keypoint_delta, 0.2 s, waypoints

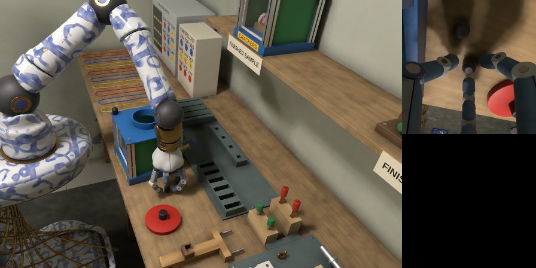R -49 719 718, 0 100 0, 22 0 -98, 32, tips 0 -24 147, 21 12 147, -21 12 146. Base. Camera 737, 4 59 81, 100 -7 0

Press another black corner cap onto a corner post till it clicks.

R500505500500500499500500499t500500500i500500500m500500500 B500500500
